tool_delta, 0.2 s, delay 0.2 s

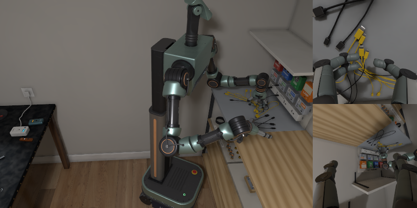R 484 810 871, 60 58 55, -67 0 74, 126, tips 0 -75 146, 12 74 147, -12 74 147. L 706 1040 1347, 11 99 8, -92 7 38, 28, tips 0 27 130, 12 -19 131, -12 -19 131. Base. Camera 1096, 0 60 80, 100 0 0

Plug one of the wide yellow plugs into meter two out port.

R500500500t500500500i500500500m500500500 L493500499488501427491t500492500i500502500m500502500 B500500500
